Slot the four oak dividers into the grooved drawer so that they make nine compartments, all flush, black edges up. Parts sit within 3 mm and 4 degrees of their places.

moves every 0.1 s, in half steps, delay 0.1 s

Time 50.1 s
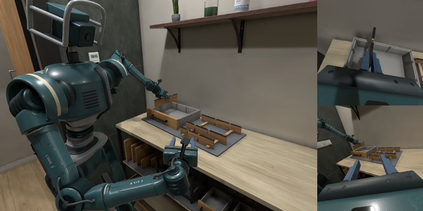C520 R520590403522499597597500478061e434603352 L515608600561560552565500424008e429522564

hold
L499500498
hold
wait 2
L504504500
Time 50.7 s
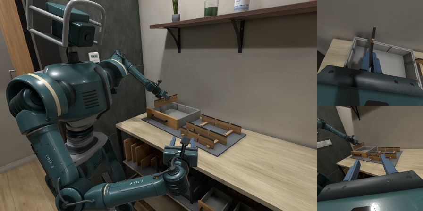C520 R520590403522499597597500478061e434603352 L515608600561560552565500424008e429522564

L507510500
L506510501500502500500
L503508501
L503510501
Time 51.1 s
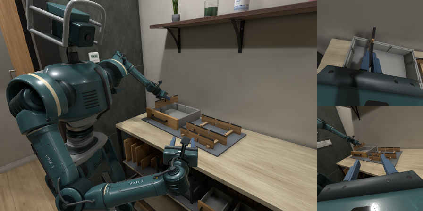C520 R520590403522499597597500478061e434603352 L516610600561560552565500424008e430523565

L502514499
L499518498
L496522498
L499522498
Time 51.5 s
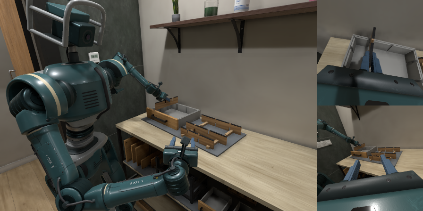C520 R520590403522499597597500478061e434603352 L516614599561560552565500424008e431526565

L499522498
L497524499
L497528499e502524503
L500532500e509526504
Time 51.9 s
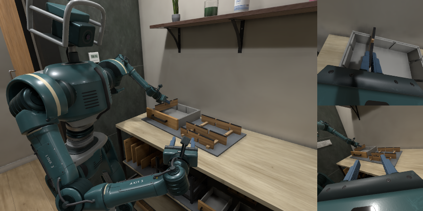C520 R520590403522499597597500478061e434603352 L516620599561560552565500424008e433530566

L500534500
L500534500500500500500
L500534500
L499530498
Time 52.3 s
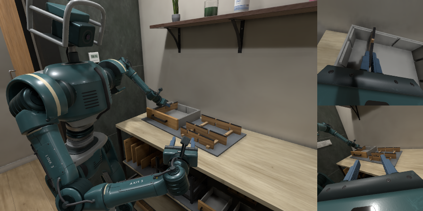C520 R520590403522499597597500478061e434603352 L516627599561560552565500424008e436534567

L499524498
L500516500
L500510500
hold
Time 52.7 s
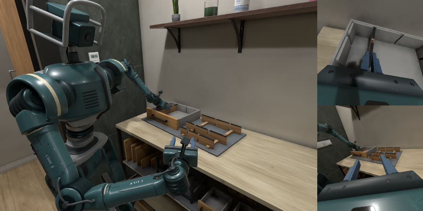C520 R520590403522499597597500478061e434603352 L516630599561559552565500424008e439536567

hold
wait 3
L498500501500500500521
hold
hold
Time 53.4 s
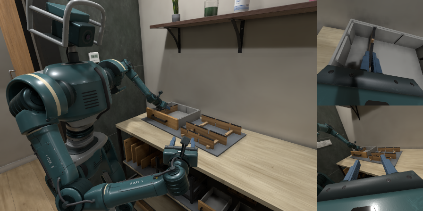C520 R520590403522499597597500478061e434603352 L516630599562559552565500424020e438537567

hold
hold
hold
L500486500
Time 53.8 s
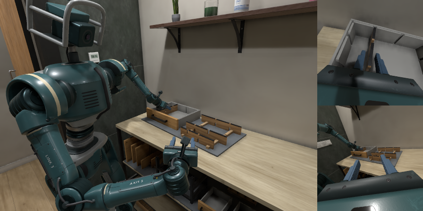C520 R520590403522499597597500478061e434603352 L516630599562559552565500424029e438536567

L500458500
L499436498
L500428500e463458495
L502444499e471470495
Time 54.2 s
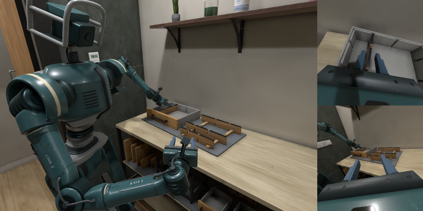C520 R520590403522499597597500478061e434603352 L516617599561559552565500424029e433530566

L503472501
hold
hold
hold
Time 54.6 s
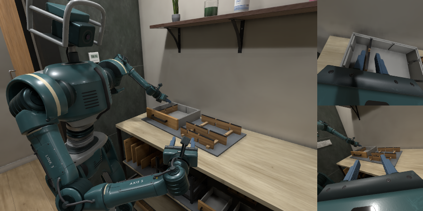C520 R520590403522499597597500478061e434603352 L516615599561559552565500424029e431528566

B502498500
B508494500
B518487500
R502502496 B528481501
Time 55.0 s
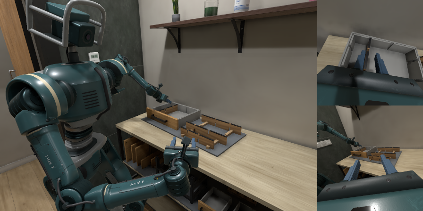C520 R523590398522499597597500478061e436603349 L519615595562559552565500424029e433528562

B535475501
B541470501
B546467501
B548466501
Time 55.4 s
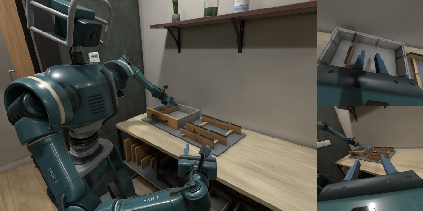C520 R536590380522499598598500478061e449603332 L531615577561559552565500424029e445528545

B549465501
B548466501
B544468501
B538473501
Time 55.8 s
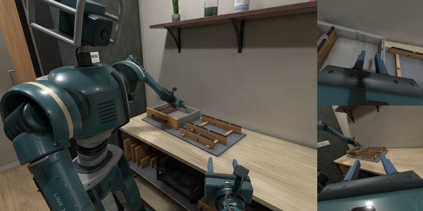C520 R551590360522499598598500478061e463603312 L545615557561559552565500424029e459528525

B531477501
B523483501
L498500501 B513490500
hold
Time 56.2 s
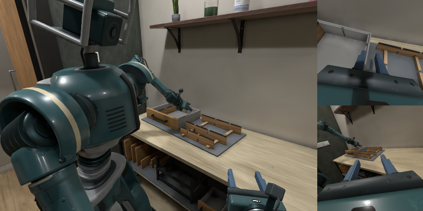C520 R557590352521499598598500479061e471603301 L551615549561559553565500424029e466528515

hold
hold
hold
hold
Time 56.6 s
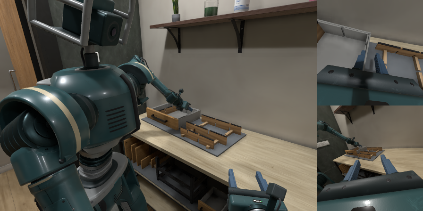C520 R557590353522499598598500478061e471603302 L551615550561559552565500424029e466528515

hold
hold
L508500495500490500500
L518500491500478500500
L524500485500468500500
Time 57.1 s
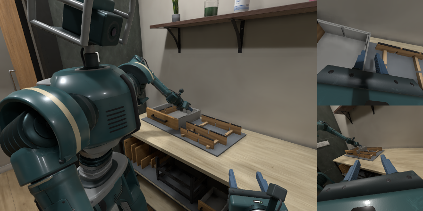C520 R557590353522499598598500478061e471603301 L552615548557559557571500429029e469528515

L525502484500464500500
L525502479500462500500
L525500477501460502500
L524500475501460502500
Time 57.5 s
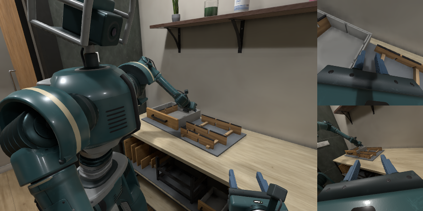C520 R557590353522499598598500478061e471603301 L558615544539559570587500451029e481532515

L522500474500460500500
L519500471500460500500
L517500468500460500500
L516500466500460500500
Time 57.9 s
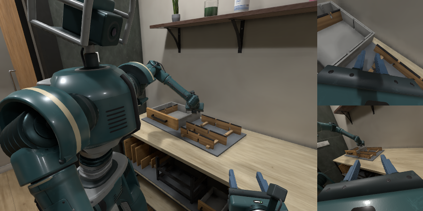C520 R557590353522499598598500478061e471603301 L562616539520560578597500475029e494539513

L512500464500460500500
L510500460500460500500
L506500458501460502500
L506500454501460502500
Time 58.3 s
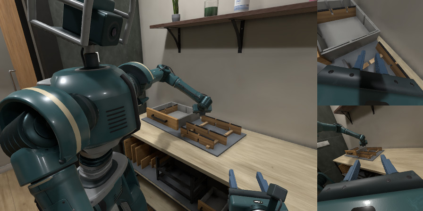C520 R557590353522499598598500478061e471603301 L564616530493560580600500508029e507544508

L503500453500462500500
L501500450502460499500
L499500446502460499500e550516463
L500504443500460500500e549512462
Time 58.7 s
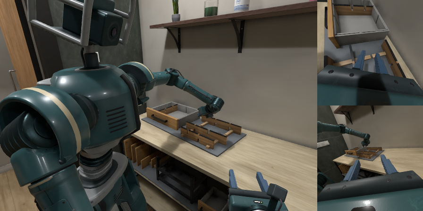C520 R557590353522499598598500478061e471603301 L564616519471560575593500536029e518548501

L498506444500460500500
L496514446500464500500
L495522451500468500500
L497530466500476500500
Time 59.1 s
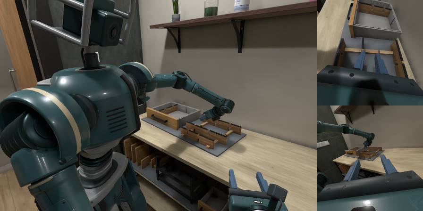C520 R557590353522499598598500478061e471603301 L564618509454560566582500558029e527552494

L500530481500488500500
L500522493500496500500
L501512497
L500504500
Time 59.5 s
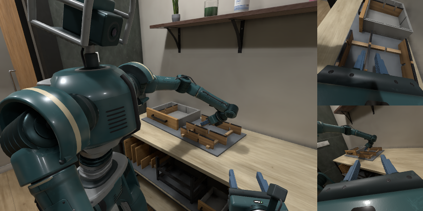C520 R557590353522499598598500478061e471603301 L564623505448560561576500565029e529555490

hold
hold
hold
hold
L499514498499498498500
